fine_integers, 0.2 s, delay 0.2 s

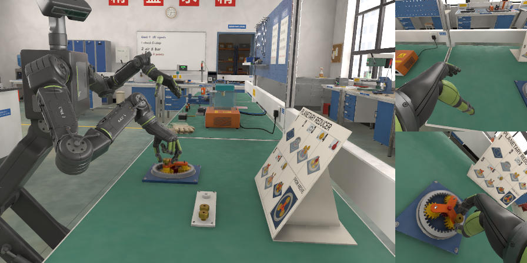R 422 -201 68, 0 0 -100, 98 -19 0, 30, tips 15 24 124, 24 69 125, 6 69 125, -9 40 66, -21 39 59. L 438 273 253, 12 -53 -84, -98 -22 -1, 96, tips 15 12 123, 21 -106 124, 4 -106 125, -13 -107 122, -28 -104 102. Base. Camera 399 -1332 399, 11 97 -20, 99 -11 2
42209,-20090,6847,24260,19944,62,2976,1476,2429,12426,2377,6882,12491,602,6929,12541,-942,4010,6552,-2104,3931,5910,43780,27321,25328,21126,-17008,6352,9600,1503,1197,12309,2111,-10565,12424,399,-10618,12530,-1256,-10690,12154,-2815,-10437,10222,0,0,0

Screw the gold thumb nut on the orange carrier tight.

42126,-20053,6809,15142,27566,40,2958,1489,2419,12428,2372,6816,12489,599,6937,12538,-943,4012,6554,-2082,3937,5876,43726,27221,25378,21134,-17017,6349,9600,1501,1195,12310,2112,-10563,12425,399,-10616,12531,-1257,-10692,12153,-2815,-10436,10223,-5,11,-1
